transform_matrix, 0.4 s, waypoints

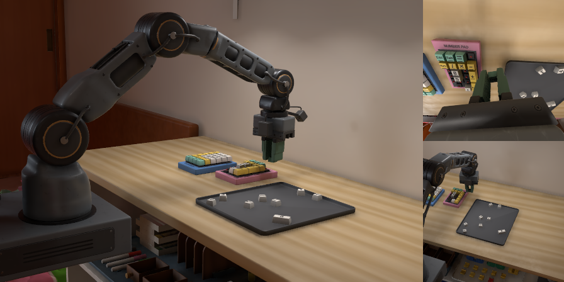R 620 -29 74, 0 0 -100, 25 -97 0, 17. Base. Camera -307 -1103 407, 55 81 -21, 83 -56 2
matrix: 0.968 0.252 0.001 0.620 0.252 -0.968 -0.002 -0.029 0.000 0.002 -1.000 0.074; gripper: 0.017
base: 0.000 0.000 0.000

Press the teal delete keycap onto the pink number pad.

matrix: 1.000 0.019 0.002 0.638 0.019 -1.000 -0.003 0.020 0.002 0.003 -1.000 0.058; gripper: 0.013
base: 0.000 0.000 0.001
